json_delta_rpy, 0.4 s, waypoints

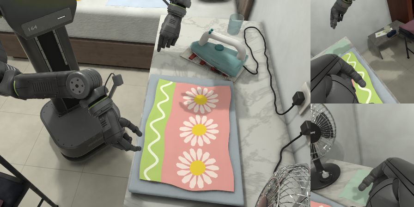R 763 -23 984, 45 55 -71, 78 -63 0, 17, tips 13 18 104, 13 60 106, 5 36 63, -8 34 56, -18 33 50. L 495 266 984, -20 -17 -97, -64 77 0, 17, tips 13 -18 104, 13 -60 106, 5 -36 63, -8 -34 56, -18 -33 50. Camera 1042 -182 1555, -48 37 -79, 61 79 0

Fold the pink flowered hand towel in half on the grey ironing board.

{"right": {"position": {"x": -0.2, "y": -0.7, "z": -100.3}, "thumb": {"thumb_x": 0.1, "thumb_y": 0.0, "thumb_z": 0.0}, "index": {"index_x": -0.2, "index_y": 0.2, "index_z": 0.0}, "middle": {"middle_x": 0.0, "middle_y": 0.0, "middle_z": 0.1}, "ring": {"ring_x": 0.0, "ring_y": 0.1, "ring_z": 0.4}, "little": {"little_x": 0.6, "little_y": 0.0, "little_z": 0.5}}, "left": {"position": {"x": 0.2, "y": -0.2, "z": -100.4}, "thumb": {"thumb_x": 0.1, "thumb_y": -0.1, "thumb_z": 0.0}, "index": {"index_x": -0.2, "index_y": -0.2, "index_z": 0.0}, "middle": {"middle_x": 0.0, "middle_y": 0.0, "middle_z": 0.1}, "ring": {"ring_x": -0.1, "ring_y": 0.5, "ring_z": 0.1}, "little": {"little_x": -0.3, "little_y": 0.0, "little_z": 0.1}}}
